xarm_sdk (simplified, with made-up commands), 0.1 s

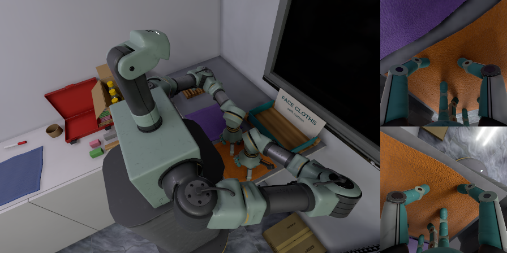R 350 -67 17, 0 0 -100, -100 5 0, 63, tips 0 -40 147, 35 19 147, -34 19 147. L 358 75 17, 0 0 -100, 100 -5 0, 63, tips 0 40 146, 34 -20 146, -34 -20 146. Base. Camera 20 -358 851, 19 61 -77, 90 -43 -12
right.set_servo_cartesian([349.6, -67.2, 17.2, -179.8, -0.1, -92.6])
right.set_gripper_position(379)
right.move_thumb(0.0, -40.2, 146.6)
right.move_index(34.5, 19.2, 146.6)
right.move_middle(-34.2, 19.4, 146.5)
left.set_servo_cartesian([358.4, 75.3, 16.6, 179.9, 0.2, 87.4])
left.set_gripper_position(378)
left.move_thumb(0.0, 39.9, 146.5)
left.move_index(34.3, -19.6, 146.1)
left.move_middle(-34.3, -19.6, 146.3)
base.move(0.0, 0.0, 0.0)

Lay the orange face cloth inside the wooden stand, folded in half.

right.set_servo_cartesian([350.5, -68.2, 13.1, -180.4, -0.1, -92.6])
right.set_gripper_position(382)
right.move_thumb(0.0, -40.4, 145.8)
right.move_index(34.1, 20.3, 146.6)
right.move_middle(-34.2, 20.3, 146.5)
left.set_servo_cartesian([357.3, 75.4, 12.5, 179.9, 0.2, 87.4])
left.set_gripper_position(380)
left.move_thumb(0.0, 39.6, 146.4)
left.move_index(34.3, -19.8, 146.4)
left.move_middle(-34.1, -19.9, 146.5)
